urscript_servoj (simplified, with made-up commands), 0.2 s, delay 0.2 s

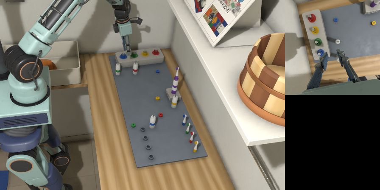R joints -28 47 21 87 -29 44 56, 490 385 153, 15 3 -99, 10 -99 -1, 37. Torso joints 435. Base. Camera 204 -951 1132, 20 69 -69, 97 -22 6
servoj([-0.4913, 0.8234, 0.3623, 1.5107, -0.5019, 0.7692, 0.9783])
rq_move(186)
set_torso([0.435])
set_base([0.000, 0.000, 0.0000])

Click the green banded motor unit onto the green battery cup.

servoj([-0.4911, 0.7803, 0.3672, 1.6531, -0.4802, 0.7410, 1.0982])
